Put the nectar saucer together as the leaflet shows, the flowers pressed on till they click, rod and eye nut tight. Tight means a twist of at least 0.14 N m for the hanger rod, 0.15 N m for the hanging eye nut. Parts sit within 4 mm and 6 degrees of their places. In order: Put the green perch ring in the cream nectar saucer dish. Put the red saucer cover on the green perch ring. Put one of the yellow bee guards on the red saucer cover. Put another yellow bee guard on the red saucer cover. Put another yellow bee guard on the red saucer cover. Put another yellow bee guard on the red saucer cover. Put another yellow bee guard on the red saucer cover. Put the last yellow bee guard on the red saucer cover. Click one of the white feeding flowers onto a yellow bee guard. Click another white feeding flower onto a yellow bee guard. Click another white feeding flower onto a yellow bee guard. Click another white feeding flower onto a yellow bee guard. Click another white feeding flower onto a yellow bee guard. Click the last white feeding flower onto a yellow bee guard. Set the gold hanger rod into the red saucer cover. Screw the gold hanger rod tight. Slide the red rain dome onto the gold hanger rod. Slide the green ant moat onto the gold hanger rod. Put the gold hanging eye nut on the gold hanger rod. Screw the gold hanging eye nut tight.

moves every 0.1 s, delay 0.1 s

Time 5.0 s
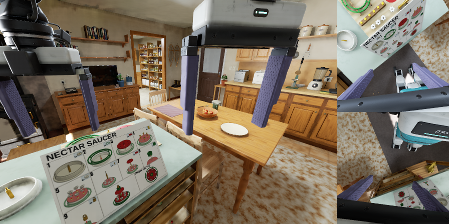C522 R523531301500600500402500482128e587485268 L437542317500600500598500518128e404490251 E489522

B564500500
B563500500
B560500500
B554500500
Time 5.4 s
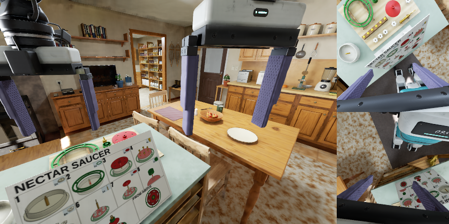C522 R523531301500600500402500482128e587485268 L437542317500600500598500518128e405490250 E489522

B547500500
B539500500
R500499498 B528500500
B516500500
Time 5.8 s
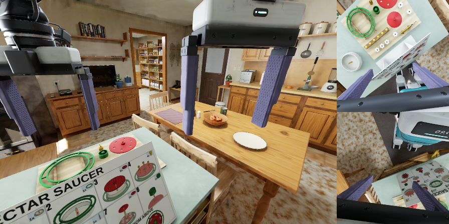C522 R523531301500600500402500482128e587485267 L437542317500600500598500518128e405490250 E489522

hold
hold
hold
hold
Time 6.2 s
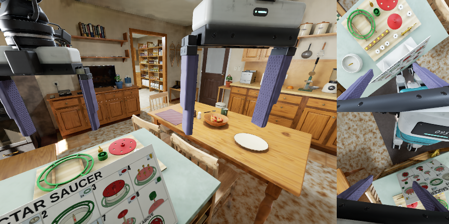C522 R523531301500600500402500482128e587485268 L437542317500600500598500518128e405490251 E489522

hold
hold
R500500500
R500502502499501501500
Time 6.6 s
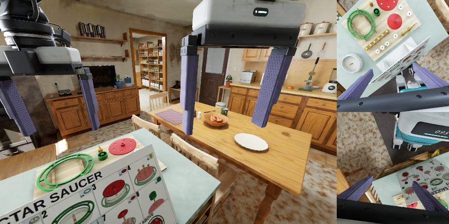C522 R523531301500600500402500482128e587485268 L437542317500600500598500518128e405490251 E489522

R500504504498502503500e505507507
R500506506497503504500e508510511
R500508508496504505500e510513513
R501510510495505507500e512516514
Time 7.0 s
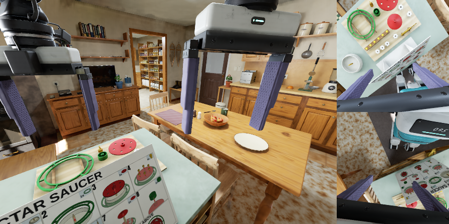C522 R523534303494600496401494487128e590489272 L437542317500600500598500518128e405490250 E489522

R502511511495507508500e514520515
R503513513494508508500e515523516
R504516515492510509500e517526517
R505518517491512509500e519530516
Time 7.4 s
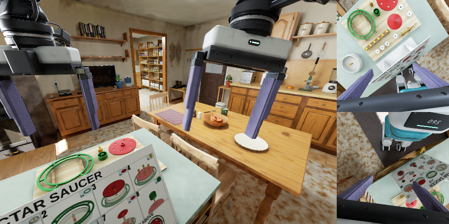C522 R524539309481597488402480501128e597499279 L437542317500600500598500518128e405490250 E489522

R508521517491513509500e520534514
R511523519490515510500e522537511
R514525520489518510500e524539507
R517528520489520509500e524540503
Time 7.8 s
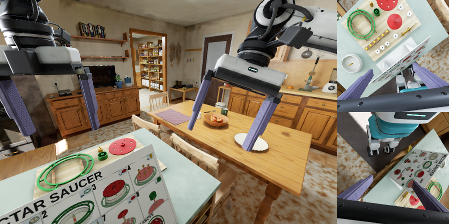C522 R529549317462590480409468527128e606515284 L437542317500600500598500518128e405490250 E489522

R521532520488521508500e524541498
R527535520487523507500e525541492
R532537519487525506500e526540485
R537540516486527504500e525538480
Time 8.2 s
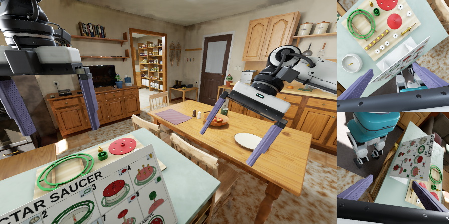C522 R540565326445581480429468563128e618533280 L437542317500600500598500518128e405490250 E489522

R541542512486528502500e523532476
R547543509486528500500e523528469
R552543505486529498500e521522467
R556543500486529496500e520515463
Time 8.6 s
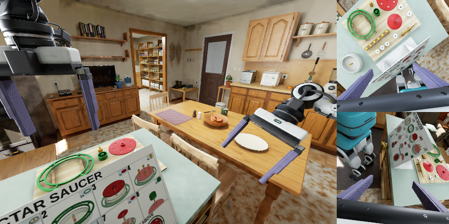C522 R561583330437577488464485592128e627546268 L437542317500600500598500518128e405490250 E489522

R560541495487529494500e517509461
R563537489488529493500
R564533485488528491500
R565528480489526489500e508491464 Le500499500
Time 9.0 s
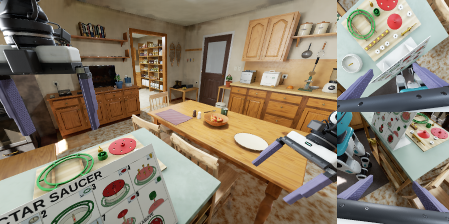C522 R588600325442581500507505600128e633548250 L437541317500600500598500518128e405490251 E489522

R565522477490525488500e505482466
R571519473489526486500e503476465
R565510472491523486500e501478472
R557504474492520486500e498476476
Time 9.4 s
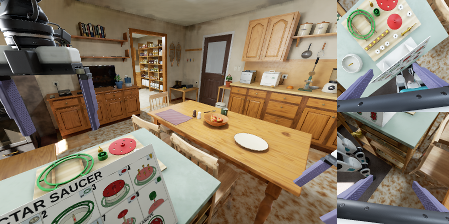C522 R616607315459591506544514588128e635540236 L437542317500600500598500518128e405490251 E489522

R553500475493518486500e496473480
R548495476493515486500e495476485
R543491479495513487500e494476487
R537489481496512488500e494477490
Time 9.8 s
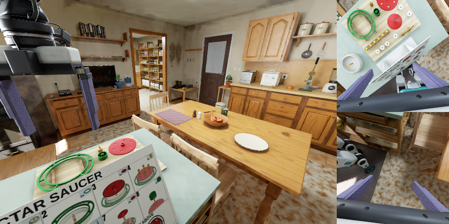C522 R638605304480598505567510573128e633529229 L437542317500600500598500518128e405490250 E489522

R532488483496510489500e494480494
R527488486497508490500e494482496
R522489490497506492500e494484497
R517490492498505493500e495487499
